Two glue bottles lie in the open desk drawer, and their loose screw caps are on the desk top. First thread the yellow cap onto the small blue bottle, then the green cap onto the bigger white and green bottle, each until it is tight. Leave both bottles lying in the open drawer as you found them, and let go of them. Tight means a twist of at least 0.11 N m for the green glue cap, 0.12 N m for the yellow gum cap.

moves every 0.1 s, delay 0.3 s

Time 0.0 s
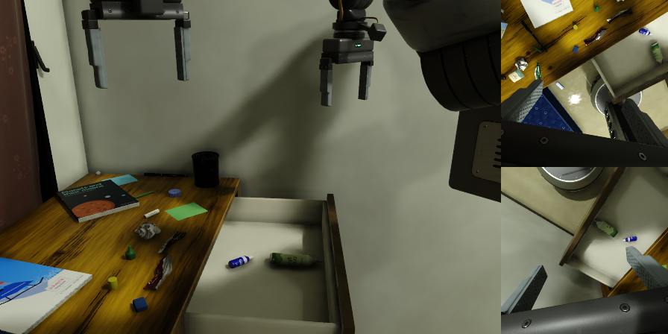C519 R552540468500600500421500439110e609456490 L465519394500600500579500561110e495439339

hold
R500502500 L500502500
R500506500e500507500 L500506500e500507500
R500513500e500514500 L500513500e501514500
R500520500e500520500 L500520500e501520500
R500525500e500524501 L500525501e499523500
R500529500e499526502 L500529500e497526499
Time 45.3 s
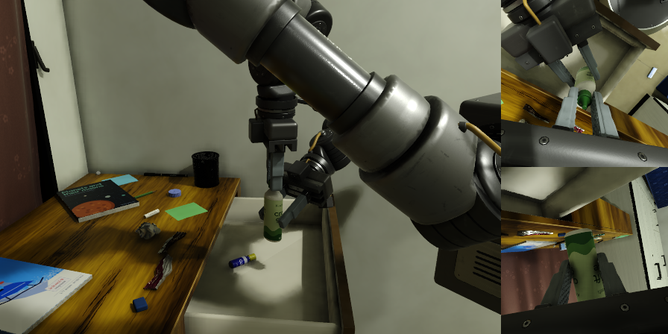C519 R510586420439542433575505434035e602577497 L512569421498600504507504400019e487485362

L500500500499556503500
L500500501499556503500e500499500
L499501501499556502500
L499501501499556502500e501499499
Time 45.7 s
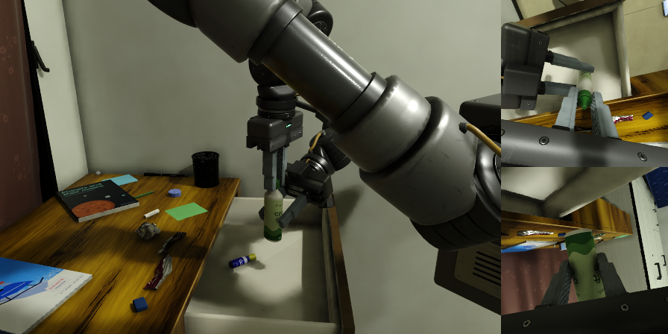C519 R510585420439541433575505434035e602577497 L512569421498600504435502424019e487485363

L500500501499556502500
L500500501499556503500
L501500501499556503500e500499500
L500500501499556502500
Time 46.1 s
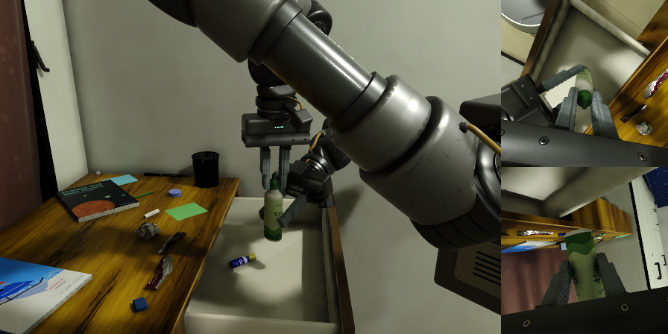C519 R510586421439541433575504434035e603577497 L511569421498600504400498491019e487485362

L500500501499556502500
L500500500499556502500e500499499
L500500500499556502500
L501500500499556503500
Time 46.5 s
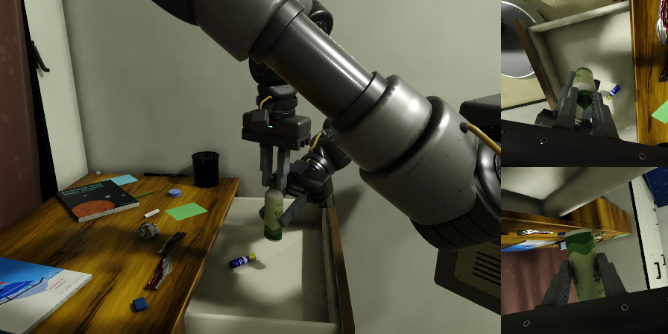C519 R510585420439541433575505434035e603578497 L511569421498600504423496563019e488485363

L501500500499554503500e501499500
L501500501499546502500
L500500500499536501500
L500500500499524501500
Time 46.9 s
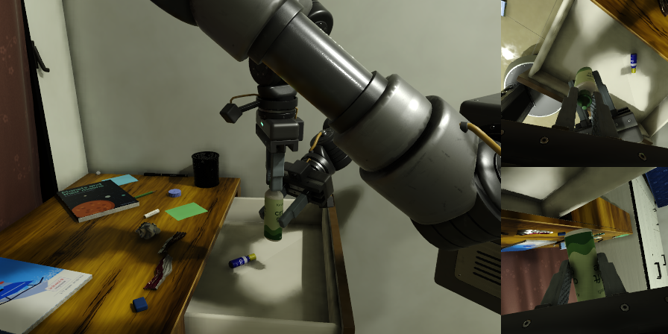C519 R510585420438541433575505434035e603577497 L511569421497600505489495599019e488485362

L500500500500515501500
L500500500500510500500
L500500500500507500500
R500500500500498500500 L500500500
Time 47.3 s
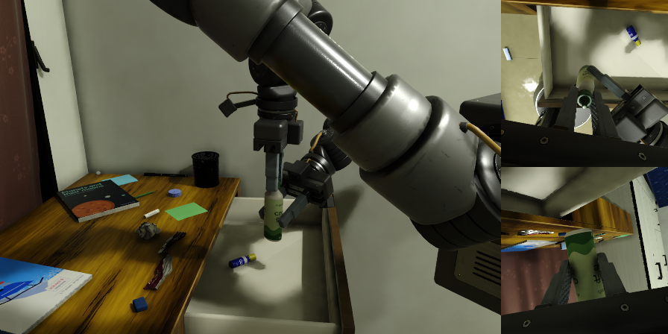C519 R510585420438541433575505434035e603577497 L511569421497600504533497594019e488485362

hold
hold
L501499500500501500521
Le503496500
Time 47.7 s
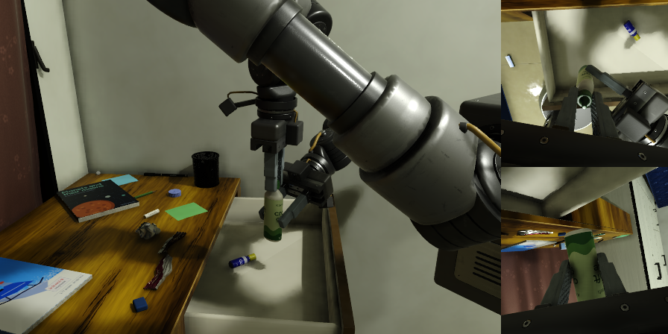C519 R510585420439541433575505434035e603577497 L511569421498600505539497592019e487485362

hold
hold
hold
R500499500500501500500
L500499500
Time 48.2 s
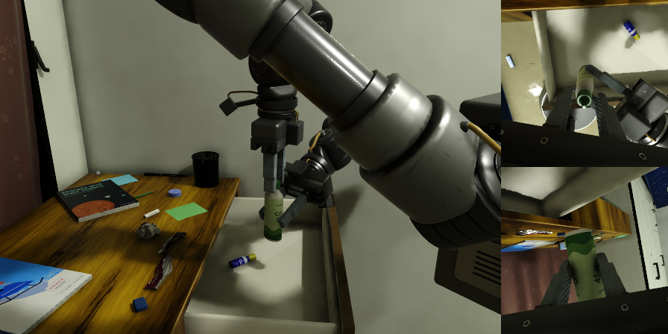C519 R510585420439541432576505435035e603577497 L511569421498600505540497592039e488484362

L500494500
R501500501501500500500 L501487499
R501503505507498503500 L501479499
R502507510514495507500 L501475498
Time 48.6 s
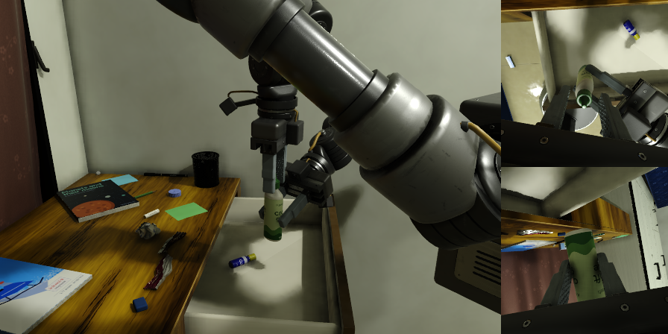C519 R510585420439541433575505434035e603577497 L511569421498600505540497591040e488484362

R503514520526490512500 L501481499
R504520529537485516500 L501489500
R504524535545480518500 L500496500
R504524537546478517500
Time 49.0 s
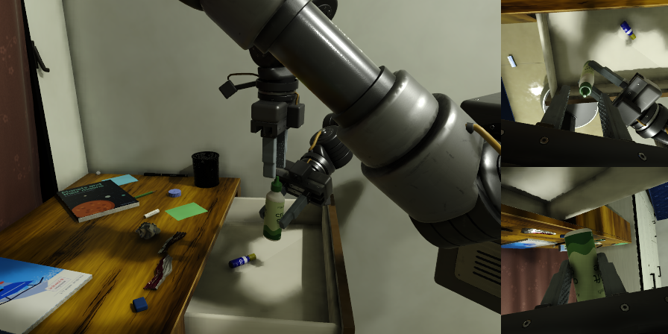C519 R511587423439546436577518439035e603575498 L512561420498600505540496591040e490481359

R504524538547474515500
R505524539547472512500
R506524539547469509500e492458498
R506524538545468506500
